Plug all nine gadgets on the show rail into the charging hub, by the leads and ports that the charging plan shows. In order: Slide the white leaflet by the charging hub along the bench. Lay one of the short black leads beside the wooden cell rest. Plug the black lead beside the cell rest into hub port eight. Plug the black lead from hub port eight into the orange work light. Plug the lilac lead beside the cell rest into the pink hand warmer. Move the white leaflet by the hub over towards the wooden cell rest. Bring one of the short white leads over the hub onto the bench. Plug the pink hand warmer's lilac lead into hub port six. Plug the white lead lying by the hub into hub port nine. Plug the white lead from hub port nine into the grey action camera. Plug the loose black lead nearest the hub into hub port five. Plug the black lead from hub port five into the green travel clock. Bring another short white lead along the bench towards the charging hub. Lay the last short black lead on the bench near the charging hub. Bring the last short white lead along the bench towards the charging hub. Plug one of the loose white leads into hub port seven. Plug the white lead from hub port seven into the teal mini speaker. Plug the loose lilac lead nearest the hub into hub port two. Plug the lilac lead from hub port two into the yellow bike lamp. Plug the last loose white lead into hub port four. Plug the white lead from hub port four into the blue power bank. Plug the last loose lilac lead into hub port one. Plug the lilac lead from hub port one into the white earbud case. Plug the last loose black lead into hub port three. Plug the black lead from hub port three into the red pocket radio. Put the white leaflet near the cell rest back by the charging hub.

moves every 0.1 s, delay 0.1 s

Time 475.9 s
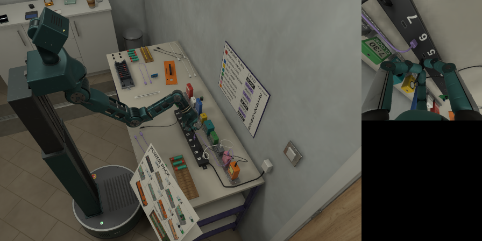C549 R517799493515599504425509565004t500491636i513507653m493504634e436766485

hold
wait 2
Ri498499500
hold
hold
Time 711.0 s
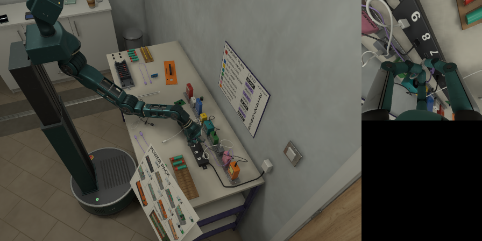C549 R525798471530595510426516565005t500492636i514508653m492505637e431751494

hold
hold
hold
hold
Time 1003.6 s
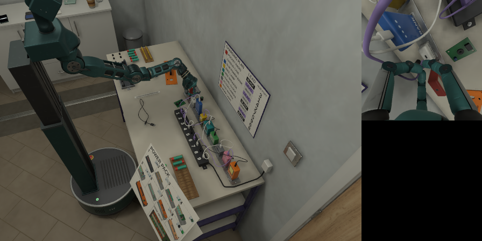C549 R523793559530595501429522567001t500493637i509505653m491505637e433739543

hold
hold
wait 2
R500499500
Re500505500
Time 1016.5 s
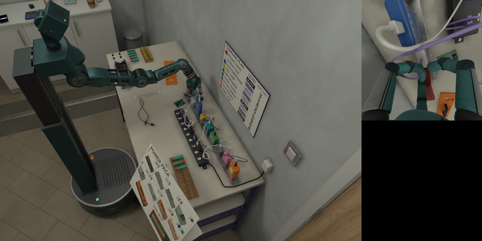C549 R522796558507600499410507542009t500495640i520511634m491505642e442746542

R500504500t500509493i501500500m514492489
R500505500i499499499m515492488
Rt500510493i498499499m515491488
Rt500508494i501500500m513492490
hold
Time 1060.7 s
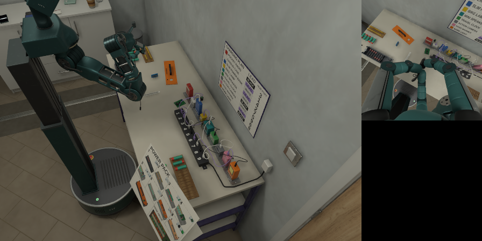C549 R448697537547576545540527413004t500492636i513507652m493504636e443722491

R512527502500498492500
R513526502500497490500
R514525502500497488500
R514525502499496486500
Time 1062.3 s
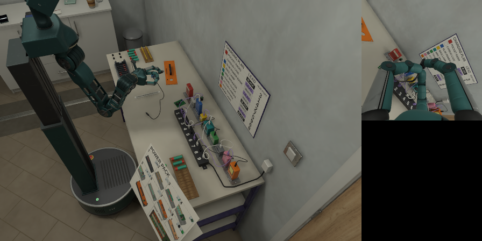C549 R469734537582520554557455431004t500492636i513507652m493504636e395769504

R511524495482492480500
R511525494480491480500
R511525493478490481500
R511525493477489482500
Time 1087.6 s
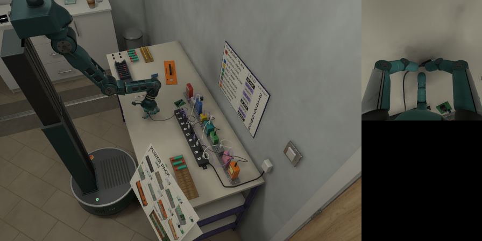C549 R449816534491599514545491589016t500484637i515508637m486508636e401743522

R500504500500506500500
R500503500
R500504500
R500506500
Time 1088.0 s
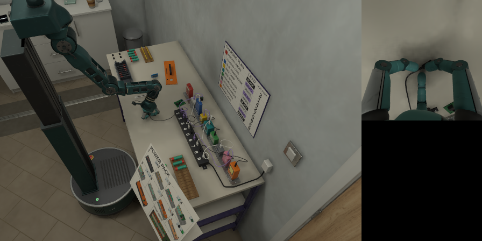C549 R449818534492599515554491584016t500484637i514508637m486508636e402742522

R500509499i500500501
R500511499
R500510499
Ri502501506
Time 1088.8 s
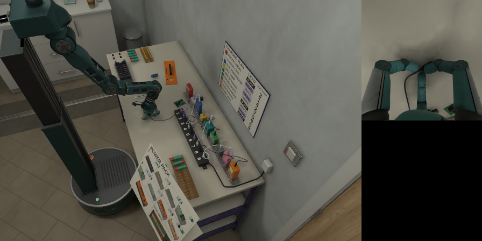C549 R449820534492598516553491584014t500484636i512507631m486508636e403742522

Rt500505500i501500506m504498500
Ri500500505
R499509499t500505500m504497500
Rt500505500i500500505m504497500
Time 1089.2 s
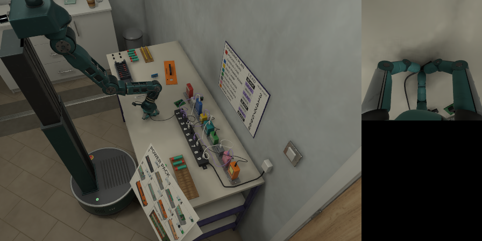C549 R449820535492598516553491584009t500488636i512507631m489506637e403742522

Rt500505500m504497500
Rt500499500m505497500
Ri503502505m500500499
Rt500504497i500500503m505497496
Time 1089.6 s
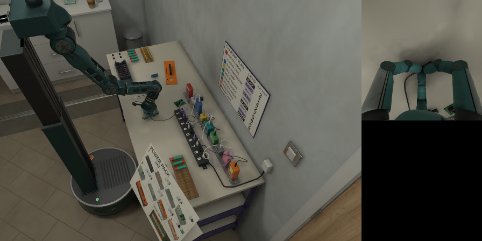C549 R449820535493598516554491584005t500490637i511506631m492505637e403742522

hold
hold
hold
hold
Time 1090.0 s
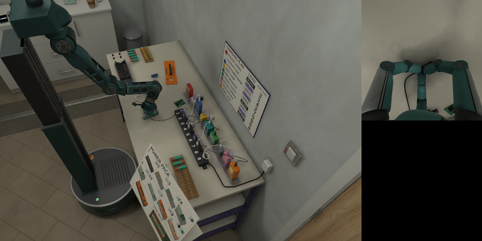C549 R450820534493598516554491584004t500490636i511507630m492504636e403742522

R499506499
R499504499
R499501499
R499499499
R499495499500497500500
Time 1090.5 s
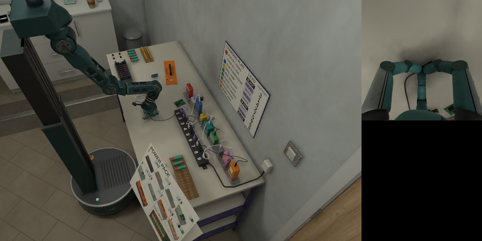C549 R449820534492599515554491584004t500490637i511506631m492504636e403742522

R499491499500493500500
R500489500500489500500t500505497m505497496
R500489500500486500500i499500500m506497496
R500489500500483500500t500506497i498499500m507496495
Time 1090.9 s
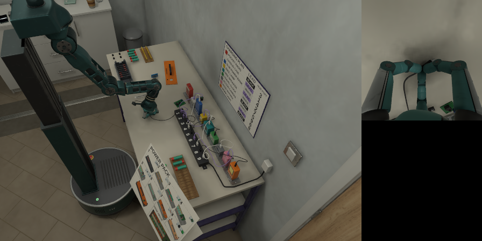C549 R449816534491598515546491588004t500491637i511506633m492504637e401743522

R500489500500481500500t500506496i498499499
R500489501500480500500t500507496i497498499m508495494
R500488501500481500500t500508495i497498498m509495493
R500488500500482500500m510494492
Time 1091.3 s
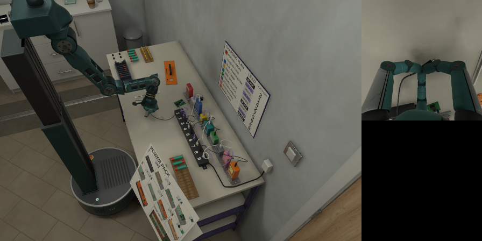C549 R449812534487598512522491597002t500491637i509505633m492504637e399744523

R500489500500482500500t500509494i497498498m511494491
R500493500499487500500t500510494
R500497500499494500500t500510493m512493490
R500499500i497498498
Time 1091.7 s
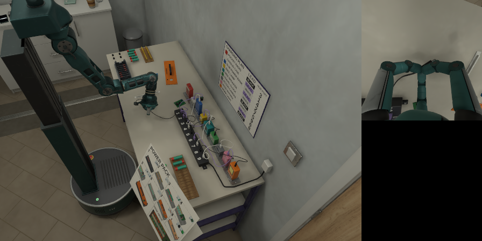C549 R449807534485599508498491600001t500491637i508504632m492504637e396745523

hold
hold
hold
Ri493496501
Ri502501505
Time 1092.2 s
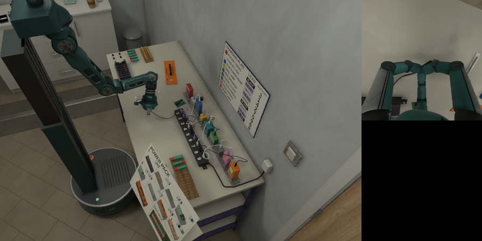C549 R449807534485598508497492600001t500491637i508504632m493504637e396745523

Ri503502506
Ri505503507
Ri507504507
Ri508505507
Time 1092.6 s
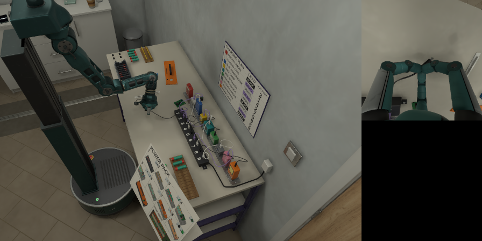C549 R449807534485599508497492600001t500491638i508504636m492504638e396745523

Ri510506507
hold
Ri502501504
Ri500500504
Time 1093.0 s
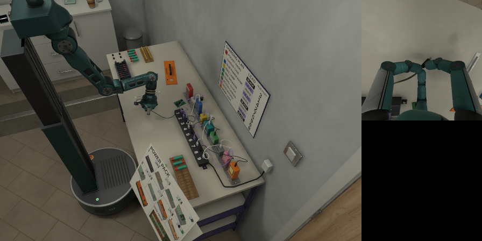C549 R449807534485599508497492600008t500491638i516509643m492504638e396745523

hold
Ri501500504
Ri493496501
Ri492496501
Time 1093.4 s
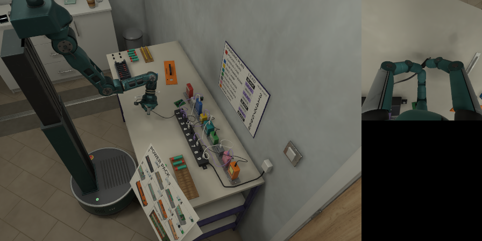C549 R449807534485599508497492600008t500491638i517510647m492504638e396745523

Ri492496501
Ri492496500
Ri492496500
Ri492496500
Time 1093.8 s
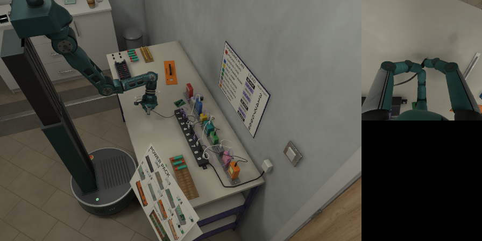C549 R449807534485599508497492600005t500491638i513507651m492504638e396745523

hold
hold
hold
hold
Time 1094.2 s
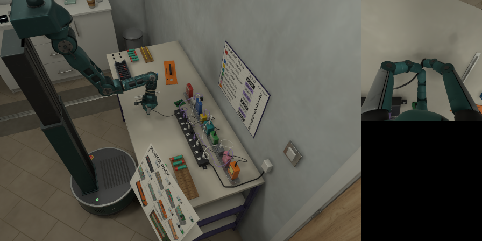C549 R449807534485599508497492600004t500491638i511506653m492504638e396745523

R506491501500497499500
R513480501500493497500
R521466501499490495500
R526458501498488493500
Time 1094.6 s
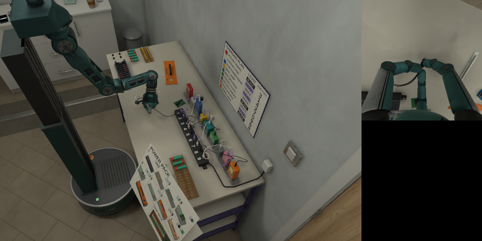C549 R452803534486599507492492599003t500491638i511506653m492504638e397744523

R529453503497487493500
R530453504497487493500
R530453506498488493500
R530454508498489494500
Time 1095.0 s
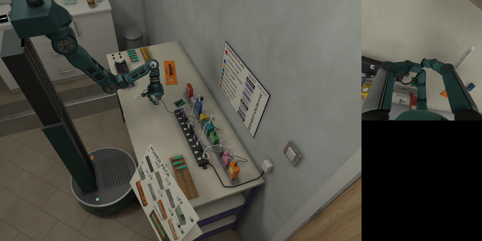C549 R464785535495600502474497596003t500491638i511506653m492504638e402742526

R531456511498490494500
R533458514498490493500
R535461518498490493500
R537465521499490493500
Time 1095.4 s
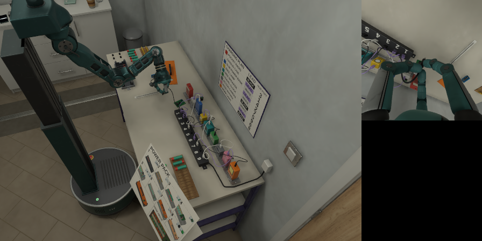C549 R477766539504600499459503591003t500491638i511506653m492504638e412735531

R538471525499490493500
R539476530500489493500
R539484535500489492500
R538492538501488492500
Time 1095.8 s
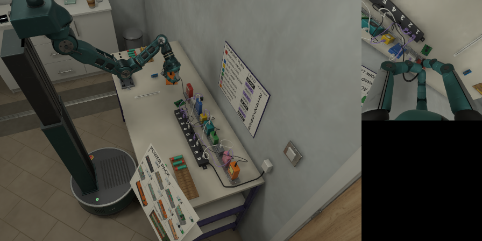C549 R493753550514599499447508584003t500491638i511506653m492504638e422725539

R535501542502487492500
R532508542503487493500
R526513539503488493500
R520514533503490494500
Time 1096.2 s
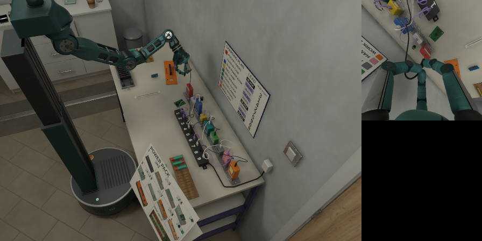C549 R508752566523597504433513573003t500491638i511506653m492504638e428716546

R514513525503492495500
R510509518503494497500
R505506509502497498500
hold
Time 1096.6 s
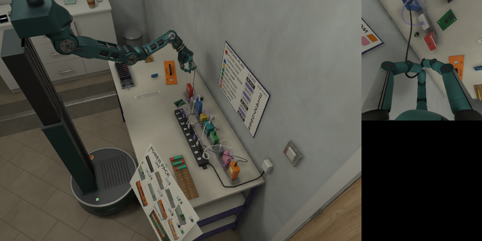C549 R515757577528595510426515565003t500491638i511506653m492504638e430711549

hold
R500500500
hold
hold
hold
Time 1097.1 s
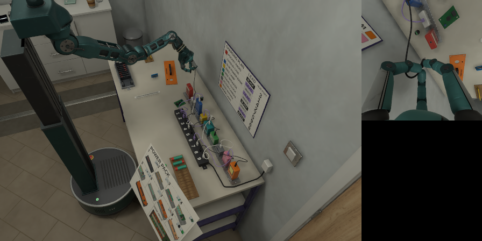C549 R516758578529595511425515565003t500491638i511506653m492505638e429711549

R500503500e500503500
R499510500e500510500
R499519500e500517500
R500525500e500521500
R501526500e500522500
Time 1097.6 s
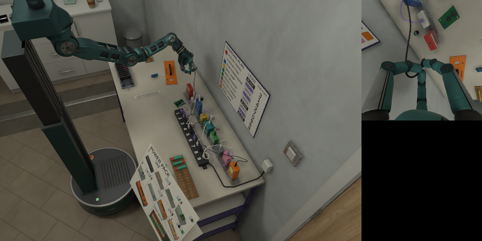C549 R515762578529595511425515565003t500491638i511506653m492505638e429715549

R500524500e500522500
R500521500e500521500
R500520500e500521500
R500520500e500521500
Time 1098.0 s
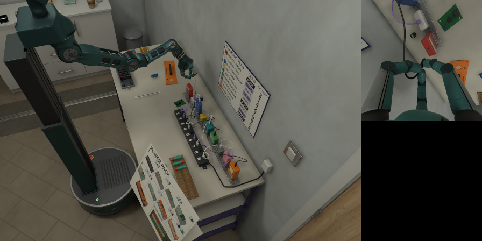C549 R516772578529595511426515565003t500491638i511506653m492505638e429724549

R500520500e500521500
R500516500e500521500
Re500514500
hold
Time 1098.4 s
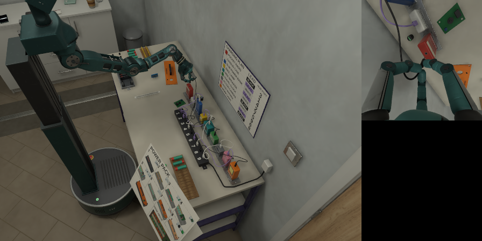C549 R516780578529595511425515565003t500491638i510506653m492505638e429732549

hold
hold
hold
hold
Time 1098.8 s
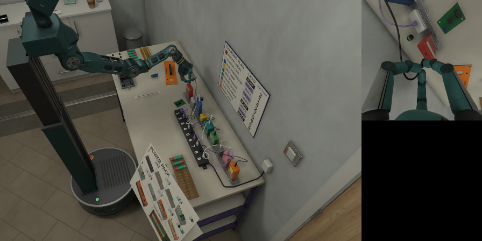C549 R516780578529595511425515565003t500491638i510506653m492505638e429734549

hold
hold
R500503499
R500506499500500501500
R501507499
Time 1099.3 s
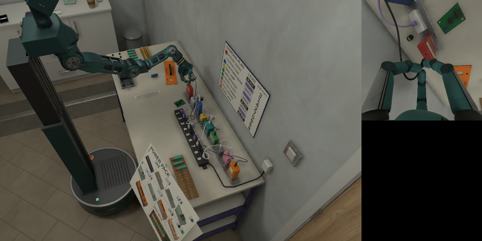C549 R516781578529595511425515565003t500491638i510506653m492505638e429734549

R501506499500500501500
R501506499
R500505500
R500505500
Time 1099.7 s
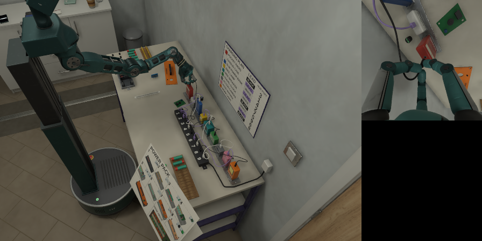C549 R516784578528596511425514565003t500491638i510506653m492505638e430733549

R500505500
R500504500
hold
R500503500
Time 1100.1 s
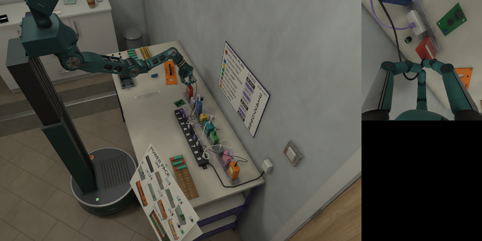C549 R516785578528595511425514565003t500491638i510506653m492505638e430733549

hold
hold
R499504500
R498505499
R498506500
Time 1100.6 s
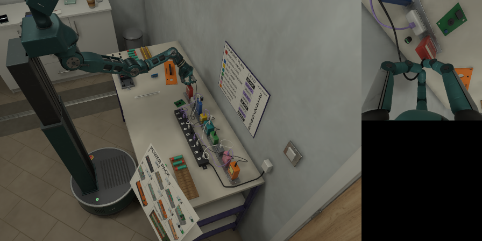C549 R516785578528595511425514565003t500491638i510506653m492505638e430733549

R499507500
R500507500
R501507500
R500508499
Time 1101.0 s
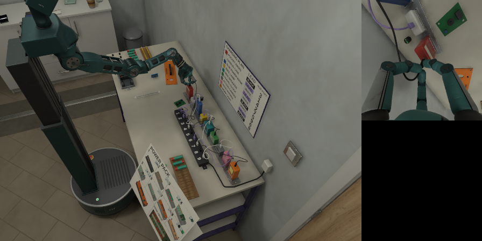C549 R516786578528595511425515565003t500491637i510506653m492505638e430733549

R500508498
R499509498i504502499
Ri508504499
hold
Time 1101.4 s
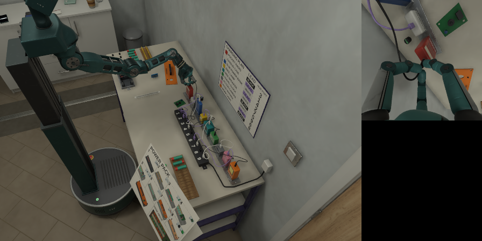C549 R516786578529595511425515565003t500491637i511506653m492505638e430733549

R499508500i504502500
Ri498499500
Ri496498500
hold
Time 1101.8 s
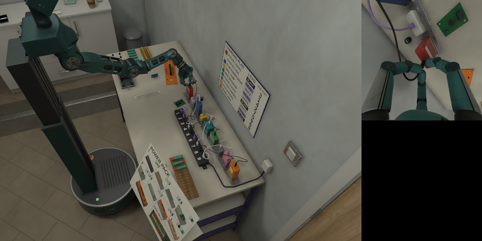C549 R516786578529595511425515565008t500492637i516509652m492505637e430733549

hold
R498511500
R498514499
R497515499
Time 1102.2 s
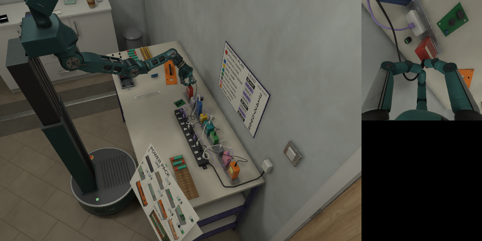C549 R516787578529595511425515565005t500492636i513508652m492505637e430733549

hold
R498512499
hold
R498510499
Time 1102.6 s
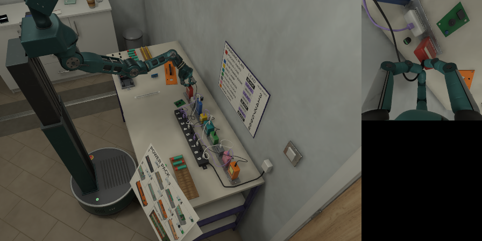C549 R516788578529595511425515565005t500492636i513508652m492505637e430734549

hold
hold
R498507500
R499503500
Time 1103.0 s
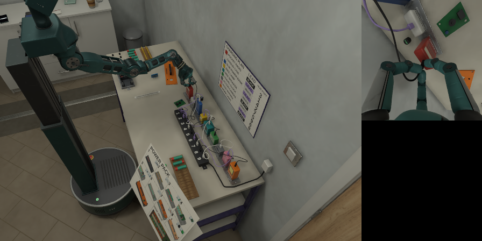C549 R516788578529595511425515565005t500491636i513508652m492505637e430733549

R499501500
R499499500
R499498500
R499498500
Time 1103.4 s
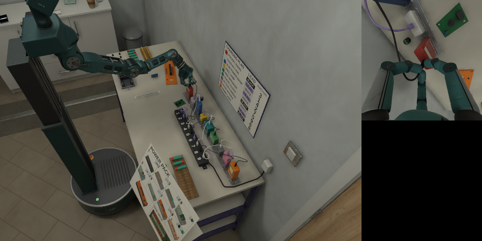C549 R516788578528595511425515565005t500492637i513508652m492505637e430733549

hold
Ri499500500
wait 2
Rt500500499i495497490m501500498
R500501500t500494499i500500484m496503498
Rt500488499i507504489m491505498
